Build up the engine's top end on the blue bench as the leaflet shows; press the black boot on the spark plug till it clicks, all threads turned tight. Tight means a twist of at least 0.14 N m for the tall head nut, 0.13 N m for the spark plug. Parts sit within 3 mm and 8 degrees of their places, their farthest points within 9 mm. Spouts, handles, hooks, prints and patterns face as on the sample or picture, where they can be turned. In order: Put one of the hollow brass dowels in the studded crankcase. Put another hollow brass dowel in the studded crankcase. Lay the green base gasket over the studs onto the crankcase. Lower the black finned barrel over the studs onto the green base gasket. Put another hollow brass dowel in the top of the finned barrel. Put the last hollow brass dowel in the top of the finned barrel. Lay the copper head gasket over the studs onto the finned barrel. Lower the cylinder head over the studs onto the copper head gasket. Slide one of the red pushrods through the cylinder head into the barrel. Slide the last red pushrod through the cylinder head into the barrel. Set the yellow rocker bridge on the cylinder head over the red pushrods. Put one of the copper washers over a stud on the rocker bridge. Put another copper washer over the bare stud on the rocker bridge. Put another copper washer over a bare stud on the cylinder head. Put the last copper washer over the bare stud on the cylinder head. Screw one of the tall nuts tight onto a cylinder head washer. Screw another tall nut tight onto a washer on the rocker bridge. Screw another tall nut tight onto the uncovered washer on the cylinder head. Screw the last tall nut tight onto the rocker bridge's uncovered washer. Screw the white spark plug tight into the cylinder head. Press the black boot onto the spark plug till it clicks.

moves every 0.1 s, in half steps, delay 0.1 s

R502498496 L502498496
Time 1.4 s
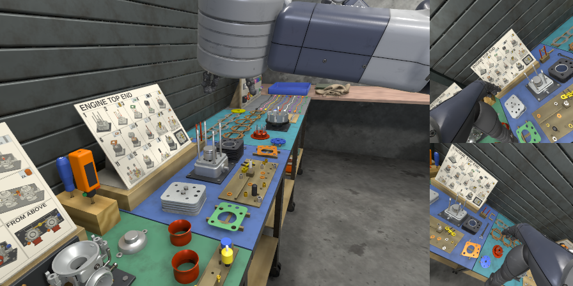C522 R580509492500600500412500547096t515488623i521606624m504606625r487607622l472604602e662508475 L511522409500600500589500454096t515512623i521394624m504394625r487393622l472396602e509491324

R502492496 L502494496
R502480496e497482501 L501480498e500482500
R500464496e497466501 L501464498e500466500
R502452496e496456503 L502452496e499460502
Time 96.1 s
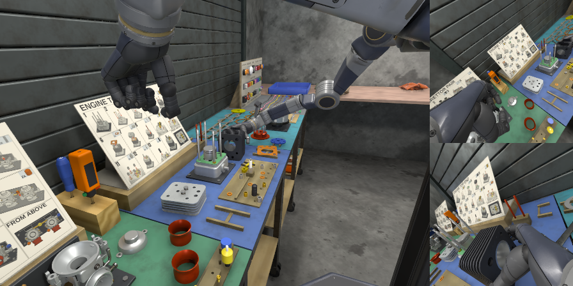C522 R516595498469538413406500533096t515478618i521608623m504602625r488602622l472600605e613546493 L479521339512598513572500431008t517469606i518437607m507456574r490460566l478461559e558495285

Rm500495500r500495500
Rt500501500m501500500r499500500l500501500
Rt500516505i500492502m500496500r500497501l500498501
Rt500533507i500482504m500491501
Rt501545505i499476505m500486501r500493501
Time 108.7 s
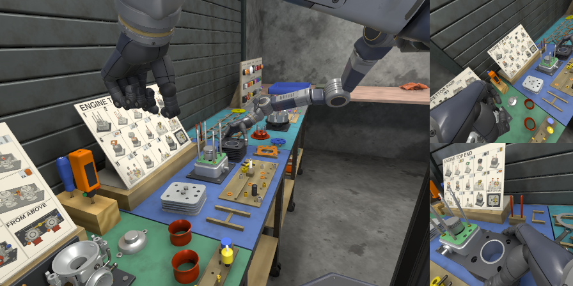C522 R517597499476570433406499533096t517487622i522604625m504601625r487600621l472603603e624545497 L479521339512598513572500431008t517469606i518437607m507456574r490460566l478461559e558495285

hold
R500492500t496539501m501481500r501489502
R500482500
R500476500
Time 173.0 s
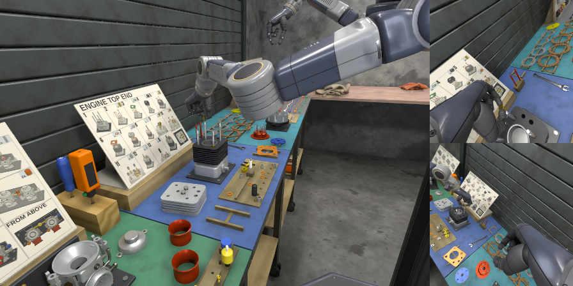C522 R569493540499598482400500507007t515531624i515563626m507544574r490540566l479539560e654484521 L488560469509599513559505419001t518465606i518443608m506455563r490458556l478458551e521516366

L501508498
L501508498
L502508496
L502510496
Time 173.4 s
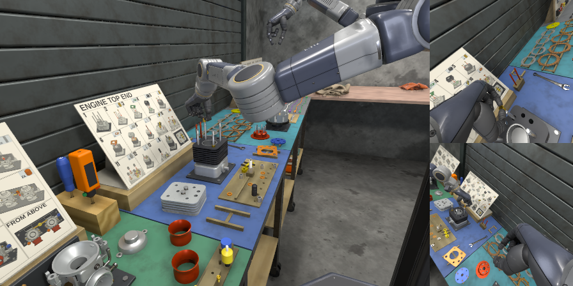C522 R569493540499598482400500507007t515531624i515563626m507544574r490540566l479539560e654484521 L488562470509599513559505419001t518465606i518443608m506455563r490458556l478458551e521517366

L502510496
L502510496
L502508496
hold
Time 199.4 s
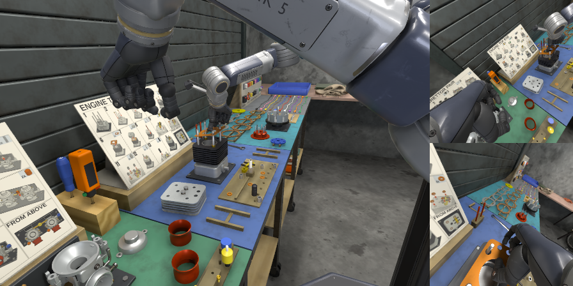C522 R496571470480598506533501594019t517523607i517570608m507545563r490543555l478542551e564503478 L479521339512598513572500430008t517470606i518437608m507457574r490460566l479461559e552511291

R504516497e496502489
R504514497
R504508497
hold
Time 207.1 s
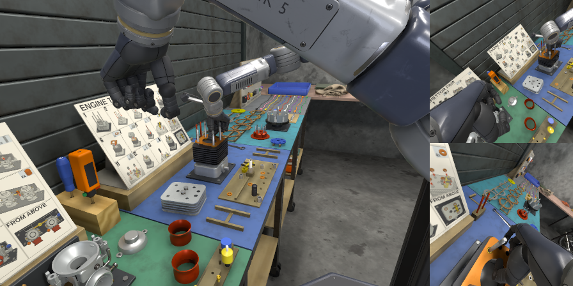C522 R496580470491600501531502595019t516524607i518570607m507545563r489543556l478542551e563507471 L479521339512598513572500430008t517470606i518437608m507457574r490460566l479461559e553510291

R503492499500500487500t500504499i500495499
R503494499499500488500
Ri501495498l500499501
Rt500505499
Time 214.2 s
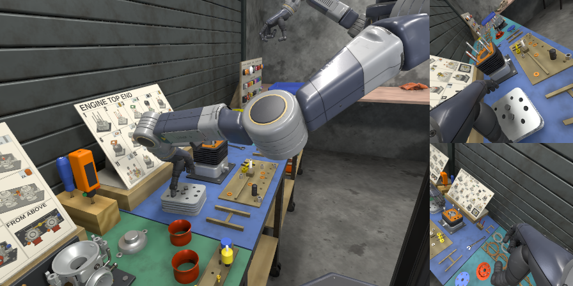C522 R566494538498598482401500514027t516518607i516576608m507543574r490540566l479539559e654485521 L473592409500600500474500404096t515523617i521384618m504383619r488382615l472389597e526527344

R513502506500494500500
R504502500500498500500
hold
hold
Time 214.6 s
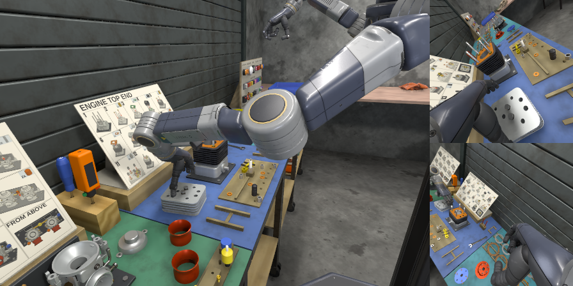C522 R569493541498598482400499507027t516518607i516576608m507543574r490540566l479539559e654484521 L473592409500600500474500404096t515523617i521384618m504383619r488382615l472389597e526527344

hold
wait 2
R499498493 L500498496
hold
hold
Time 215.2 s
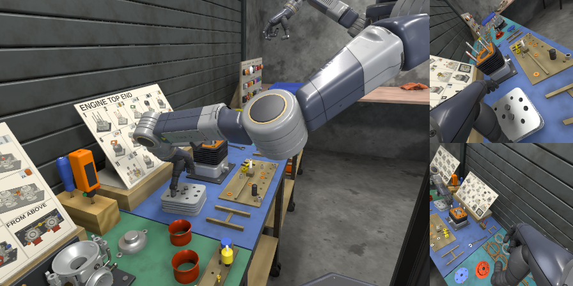C522 R569493540498598482400500507027t516518607i516576608m507543574r490540566l479539559e654484521 L473592409500600500474500404096t515523617i521384618m504383619r488382615l472389597e526527344

hold
L504514497
L504528497
L502532496
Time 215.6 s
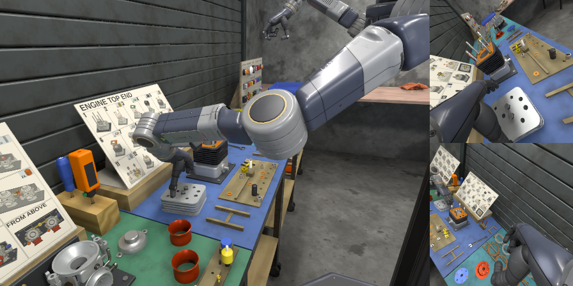C522 R569493540498598482400500507027t516518607i516576608m507543574r490540566l479539559e654484521 L473593409500600500474500404096t515523617i521384618m504383619r488382615l472389597e526527344

L502530496
L502528496
L503524499
L504512497
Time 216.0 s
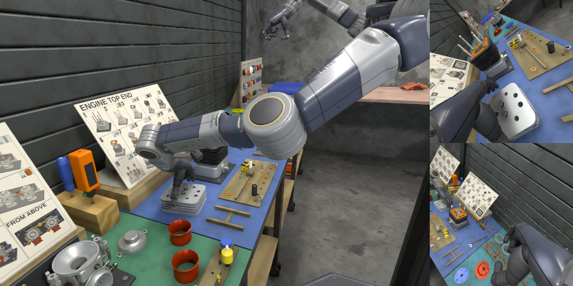C522 R569493540498598482400500507027t516518607i516576608m507543574r490540566l479539559e654484521 L473600408500600500474500404096t515523617i521384618m504383619r488382615l472389597e526529347

L502502496
hold
hold
L502498501t500496502i500505503m500505503r500505503l499508505
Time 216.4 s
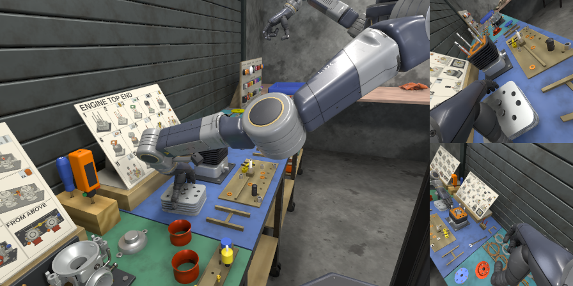C522 R569493540498598482400500507027t516518607i516576608m507543574r490540566l479539559e654484521 L473602408500600500474500404096t515523617i521384618m504383619r488382615l472389597e527529348

L502498501500498500500t500495503m500506503r500506504l500510507
Li500506503m500506503r500506503
Li500505503m500506503r500506503l500505503
Lt500494503i500504503m500505503r500506503l500504502
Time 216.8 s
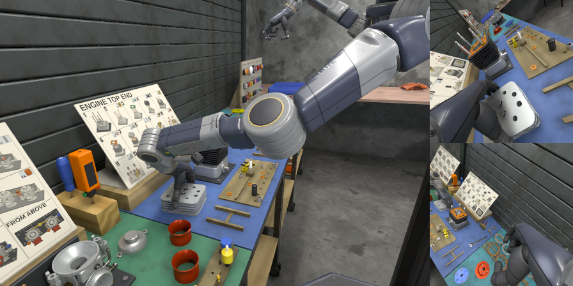C522 R569493540498598482400500507027t516518607i516576608m507543574r490540566l479539559e654484521 L473602409500600500474500403096t515518620i521389621m504389623r488388619l472399604e527529348

Li500504502m500505502
Lt500495502i500506502m500505501r500505501l500503502
Lt500499501i500501501m500505501r500505500
Lm500506500r500505500l500503501
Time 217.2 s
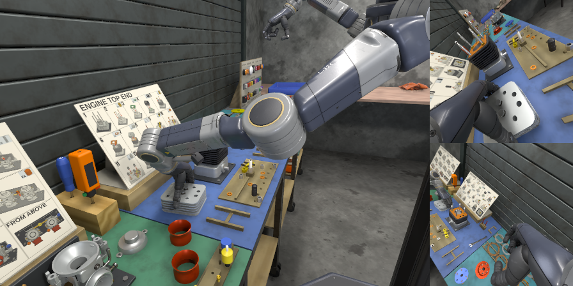C522 R569493540498598482400500507027t516518607i516576608m507543574r490540566l479539559e654484521 L473602409500600500474500403096t515515622i521393623m504395625r488395622l472403606e527529348

Lt501491503i500502501m500502501r500501500l500495498
Lt501471505i500513503m500506500r500503501
Lt502453504i500522504m500510501r500506501
Lt502449502i499525504m500514501r500508502
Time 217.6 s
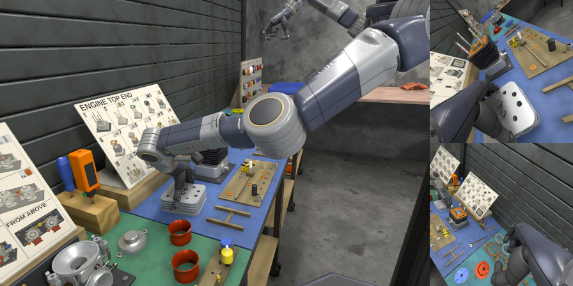C522 R569493540498598482400500507027t516518607i516576608m507543574r490540566l479539559e654484521 L473602409500600500474500403096t515513623i521394624m504396625r488395621l473402606e527529348

Lt502450501i499525504m500519500l499499499
L503498499t502449501i499527505r500509502l500501501
L503490499
L503482499t501449501r500508502
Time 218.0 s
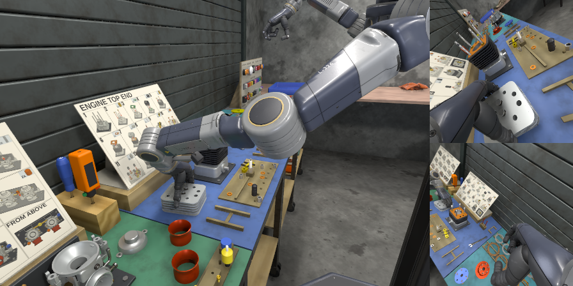C522 R569493540498598482400500507027t516518607i516576608m507543574r490540566l479539559e654484521 L473601408500600499474499403096t515511623i520394624m504396625r488396622l473402606e527529348

L501474498
L501472498
L502470496
L504474497
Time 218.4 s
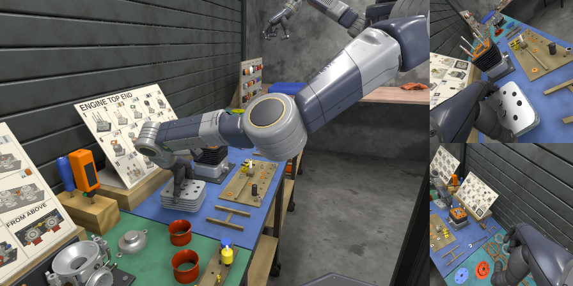C522 R569493540498598482400500507027t516518607i516576608m507543574r490540566l479539559e654484521 L473597409500600500474500403096t516511623i520394624m503396625r487396622l473402606e527529346

L501484498t499449501i500528505r501507501
hold
hold
hold
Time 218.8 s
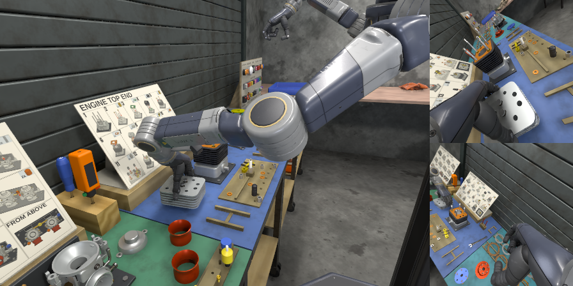C522 R569493540498598482400500507027t516518607i516576608m507543574r490540566l479539559e654484521 L473595409500600500474500403096t515512623i521394624m504396625r488396622l473402606e526528345

L504482497502494501500
L504466497502488501500t498449501r501508502e499496475
L504456497500486500500
L503450499501482498500
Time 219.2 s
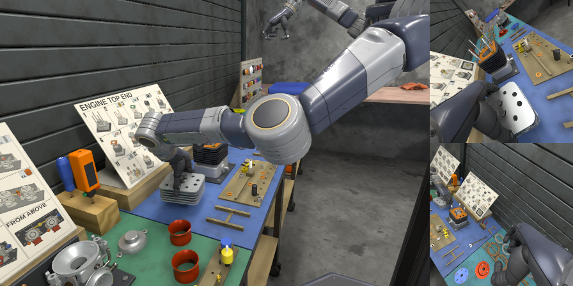C522 R569493540498598482400500507027t516518607i516576608m507543574r490540566l479539559e654484521 L473590409500600500480500402096t514511623i521394624m504396625r488396622l473402606e527528341

L504446502501480498500
L503440504500478500500
L504434506500474500500
L507430508501472498500e497484474
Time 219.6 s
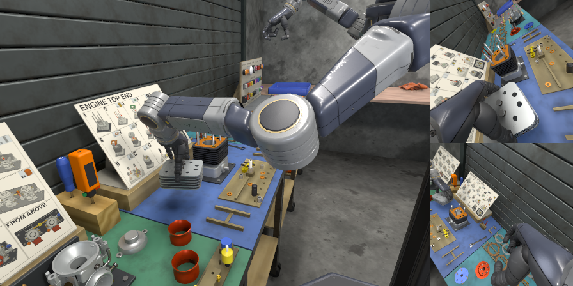C522 R569493540498598482400500507027t516518607i516576608m507543574r490540566l479539559e654484521 L473578410500600500496500400096t514511623i521394624m504396625r488395622l473402606e528527335

L507428508501474498500e495478478
L505428509500474500500e492476485
L506430510500472500500e493478486
L508432511500472500500t501449501m501518500r500508502e492478489
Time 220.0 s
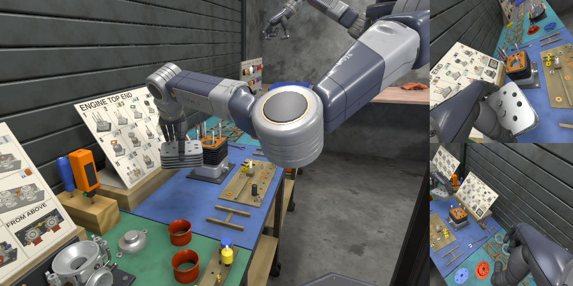C522 R569493540498598482400500507027t516518607i516576608m507543574r490540566l479539559e654484521 L474563412501600500517500402096t514511623i521394624m504396625r488395622l473402606e527523330

L508432515501470498500e489474495
L511436523501468498500e486472502
L517444535500466500500e483474512
L520454545500466500500e481474522
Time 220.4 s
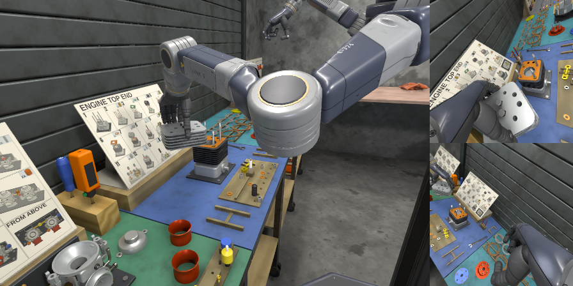C522 R569493540498598482400500507027t516518607i516576608m507543574r490540566l479539559e654484521 L476549417501600501540500408096t514511623i521394624m504396625r488395622l473402606e525518328

L523464553501466498500
L526476557501468498500
L527488559501470498500
L527492559502472501500
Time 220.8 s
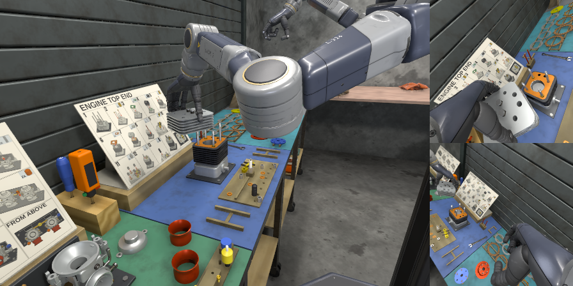C522 R569493540498598482400500507027t516518607i516576608m507543574r490540566l479539559e654484521 L481543429502600501562500421096t514511623i521394624m504396625r488395622l473402606e521513335

L529494560502472501500t502450502i499528505
L529496560501472498500e489486566
L527498559501472498500e491482571
L527496559500474500500e495484571
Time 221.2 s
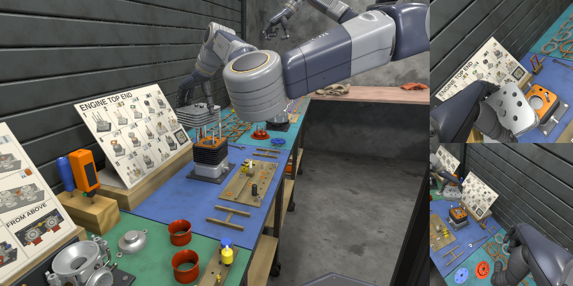C522 R569493540498598482400500507027t516518607i516576608m507543574r490540566l479539559e654484521 L486543443502600502577500437096t515512623i521394624m504396625r488396622l473402606e518511348

L527496559500474500500e500486575
L526496557502474501500e505488573
R502496496 L521498543502478501500e506488561
L515504529500484500500
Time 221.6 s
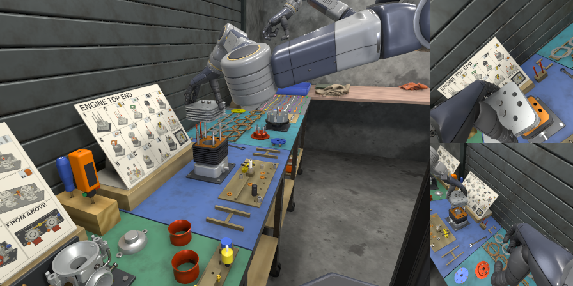C522 R569493540498598482400500507027t516518607i516576608m507543574r490540566l479539559e654484521 L492543457501600503588500453096t515512623i521394624m504396625r488396622l473402606e518508364

L510510516500490500500
L507514508
L504518502
L503516499
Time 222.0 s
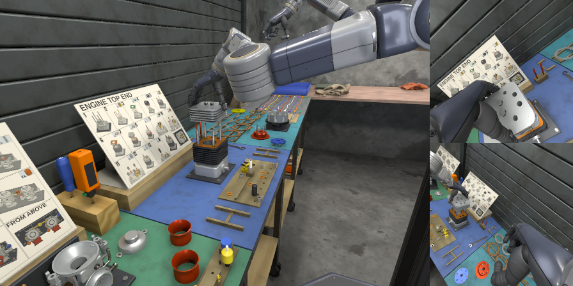C522 R569493540498598482400500507027t516518607i516576608m507543574r490540566l479539559e654484521 L494546461501600502591500459096t515512623i521394624m504396625r488396622l473402606e519508370

hold
L503498499
hold
L502496496
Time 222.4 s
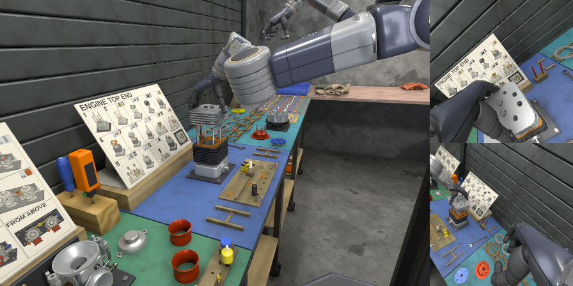C522 R569493540498598482400500507027t516518607i516576608m507543574r490540566l479539559e654484521 L494548462501600502591500459096t515512623i521394624m504396625r488396622l473402606e520510370

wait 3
L502496496t500450502r501507501
hold
hold
L501496494500498500500
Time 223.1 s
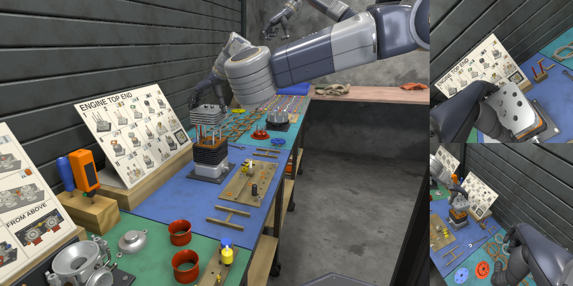C522 R569493540498598482400500507027t516518607i516576608m507543574r490540566l479539559e654484521 L494548461501600502591500459096t515512623i521394624m504396625r488396622l473402606e520510370

hold
L501500494500498500500
L500504496
L500506496
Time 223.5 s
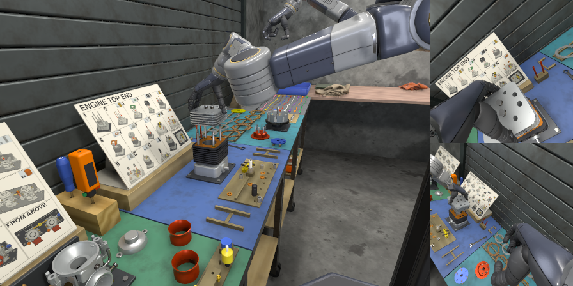C522 R569493540498598482400500507027t516518607i516576608m507543574r490540566l479539559e654484521 L493549461501600502592500460096t515512623i521394624m504396625r488396622l473402606e520510370

L502504496
L502504496
L502506496
L502506496
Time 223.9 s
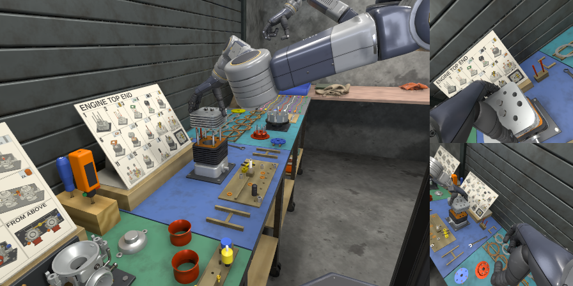C522 R569493540498598482400500507027t516518607i516576608m507543574r490540566l479539559e654484521 L493551461501600502592500460096t515512623i521394624m504396625r488396622l473402606e520511370

L502506496
L502506496
L502506496
L502506496
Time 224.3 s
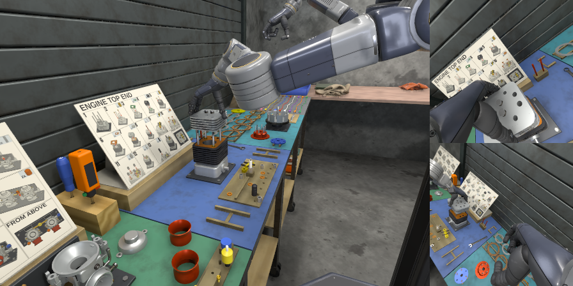C522 R569493540498598482400500507027t516518607i516576608m507543574r490540566l479539559e654484521 L493553461501600502592500460096t515512623i521394624m504396625r488396622l473402606e520512370

L502506496
L501506498t499451502i498528505m501519501r501508502
L501506498
L502504496
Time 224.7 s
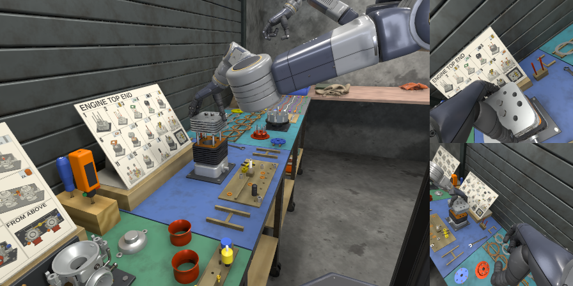C522 R569493540498598482400500507027t516518607i516576608m507543574r490540566l479539559e654484521 L493556461501600502592500460096t515512623i521394624m504396625r488396622l473402606e521513370

hold
hold
hold
L502506496
L502516496
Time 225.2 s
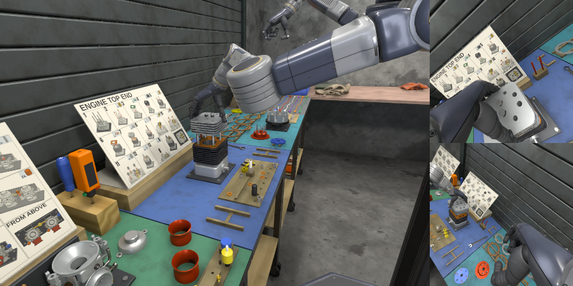C522 R569493540498598482400500507027t516518607i516576608m507543574r490540566l479539559e654484521 L493556461501600502592500460096t515512623i520394624m504396626r488396622l473402606e521514370

L502522496e502504501
L502522496
L502520496
L502520496
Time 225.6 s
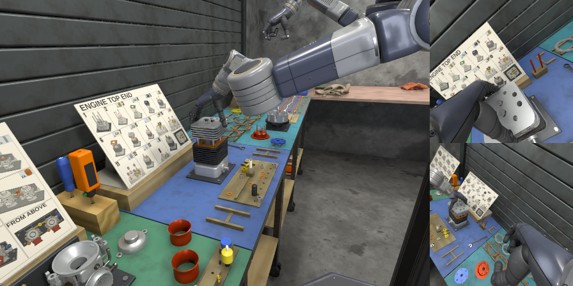C522 R569493540498598482400500507027t516518607i516576608m507543574r490540566l479539559e654484521 L493562461501600502592500460096t515512623i520394624m504396626r488396622l473402606e521516369

L502520496
L502516496
L500508496
hold
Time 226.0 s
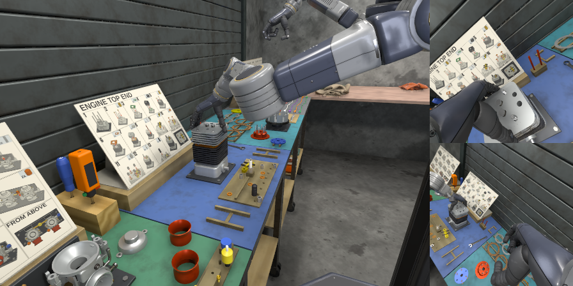C522 R569493540498598482400500507027t516518607i516576608m507543574r490540566l479539559e654484521 L493567461501600502592500460096t515512623i520394624m504396626r488396622l473402606e522518369

L502496496
Li499528505r500507501
L502496496
L502500496
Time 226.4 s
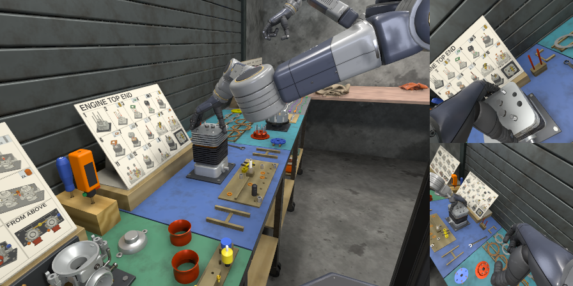C522 R569493540498598482400500507027t516518607i516576608m507543574r490540566l479539559e654484521 L493567461501600502592500460096t515512623i521394624m504396626r488396622l473402606e523518369

L502504496
L502506496
L502506496
L502508496
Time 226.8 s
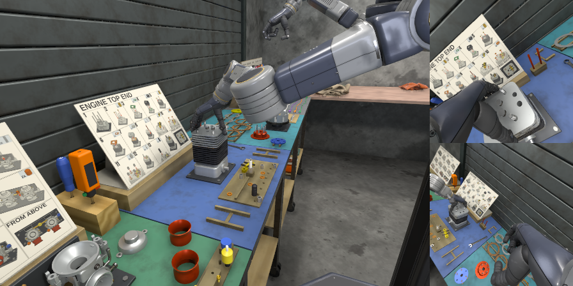C522 R569493540498598482400500507027t516518607i516576608m507543574r490540566l479539559e654484521 L493569461501600502592500460096t515512623i521394624m504396626r488396622l473402606e523519369

L502508496
L503514495t503449500i499526504m500516499r499505501l500501500
L501520498
L501524498
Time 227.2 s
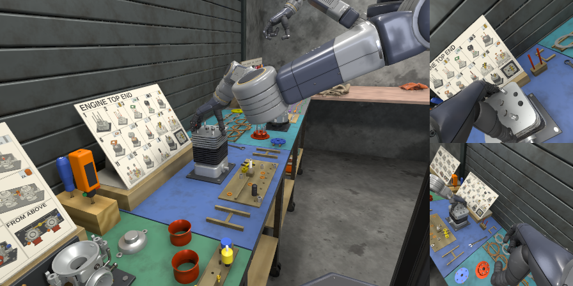C522 R569493540498598483400499507027t516518607i516576608m507543574r490540566l479539559e654484521 L493569461500600503592501460095t514507624i520397625m503399626r488398622l473403606e523520369

L501526498
L500526496
L500524496
hold
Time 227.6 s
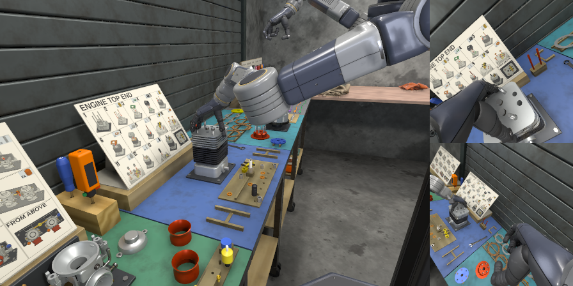C522 R569493540498598482400499507027t516518607i516576608m507543574r490540566l479539559e653484521 L493569461500600504591502460095t515507624i520396625m502399625r487398622l473403606e523520369

hold
hold
Lt502449499
Lt501462502i500520504m501512500r500503500l500501501
L500516496t500488503i500506502m501503501r500501500l500499500
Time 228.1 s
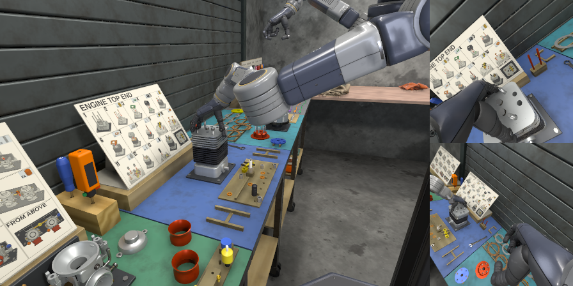C522 R569493540498598482400499507027t516518607i516576608m507543574r490540566l479539559e653484521 L493569461500600504592502460095t515507624i520396625m502399625r487398622l473403606e523520369

L500508496t500502499i500499499m500498500r500498500l501501501
L500504496t500504499i500497499m500496500r500496500l500496498
L502502496t500506497i500494496m501493497r500493497l500492495e497490505
L504500495t500513493i500489493m501487493r501491495l500486492
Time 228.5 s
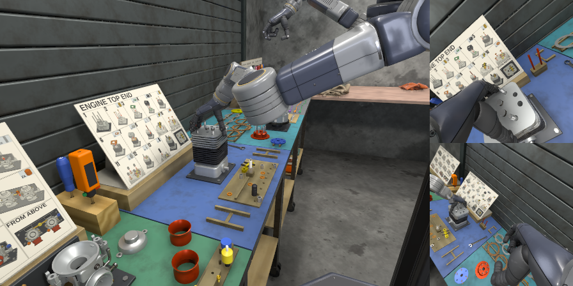C522 R569493540498598482400500507027t516518607i516576608m507543574r490540566l479539559e653484521 L493569461500600503592501460096t515512623i521394624m502396625r487395622l473402606e523520369

L504498495t499510494r500491495l499484489
Lt500507496m501493496r500493496
Li501497498l499493495
hold
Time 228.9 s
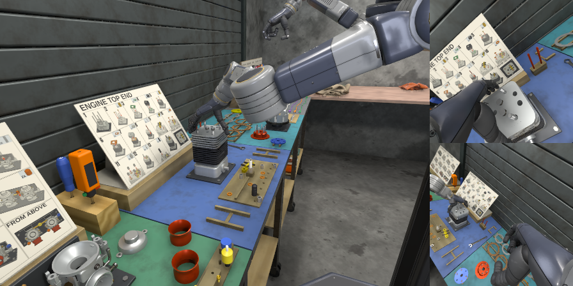C522 R569493540498598482400500507027t516518607i516576608m507543574r490540566l479539559e654484521 L493569461501600502592500460096t514523617i521384618m503383619r487385617l472387596e523519369

L501498498r500499499
hold
hold
Rt501500501i500501502
Rt502495508i499507510
